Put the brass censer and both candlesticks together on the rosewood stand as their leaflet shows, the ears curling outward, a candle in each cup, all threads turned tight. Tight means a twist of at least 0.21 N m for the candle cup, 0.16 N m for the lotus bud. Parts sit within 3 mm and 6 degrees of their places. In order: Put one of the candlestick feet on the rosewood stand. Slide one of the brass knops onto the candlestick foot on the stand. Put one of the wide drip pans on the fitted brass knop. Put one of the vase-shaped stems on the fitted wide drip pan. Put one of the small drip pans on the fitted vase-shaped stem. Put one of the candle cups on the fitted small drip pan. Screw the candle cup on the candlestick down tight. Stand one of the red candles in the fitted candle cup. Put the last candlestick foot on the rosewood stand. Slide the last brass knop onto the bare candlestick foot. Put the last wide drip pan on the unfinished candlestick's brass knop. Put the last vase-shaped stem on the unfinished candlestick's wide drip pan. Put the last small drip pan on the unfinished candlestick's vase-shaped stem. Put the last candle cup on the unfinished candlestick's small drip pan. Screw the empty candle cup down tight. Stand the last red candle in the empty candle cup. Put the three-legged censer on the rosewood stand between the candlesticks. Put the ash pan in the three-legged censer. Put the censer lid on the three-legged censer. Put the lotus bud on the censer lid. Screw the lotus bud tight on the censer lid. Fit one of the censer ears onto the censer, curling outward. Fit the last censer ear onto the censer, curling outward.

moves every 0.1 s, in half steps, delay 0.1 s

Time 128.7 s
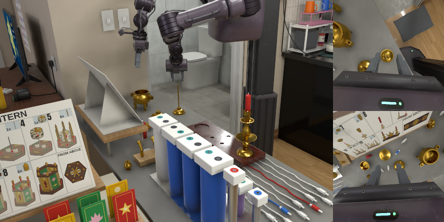C523 R462602632483599497483501599038e491500698 L511635671504591542600500491040e505546572

L502512500
L504524498500502500500
L504540498
L502552498
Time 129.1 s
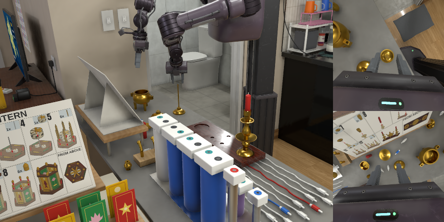C523 R462602632483599497483501599038e491500699 L511639671504591542600500491040e506547573

L502544498
L504528498500500500460
L502514498
L502506498
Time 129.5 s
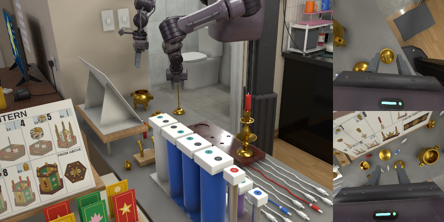C523 R462602632483599497483501599038e491500699 L511648671504591542600500490040e507552574

L502502498
hold
hold
hold
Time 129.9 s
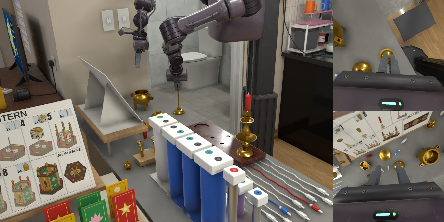C523 R462602632483599497483501599038e491500699 L511648671504591542600500490006e507553575

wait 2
L504476498
L505454494
L511442481502506502500
L517444461502514502500
